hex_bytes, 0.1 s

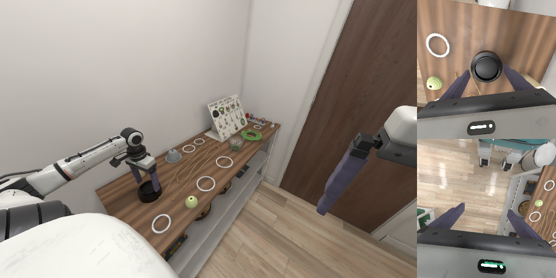R 244 214 92, 0 100 0, -77 0 64, 128. L -285 526 441, 0 100 0, -91 0 42, 100. Base. Head 40 32. Camera 590, 0 53 85, 100 0 0

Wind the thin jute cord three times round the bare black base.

8008008008008008000008067FA8447F07EB802380800800800800800
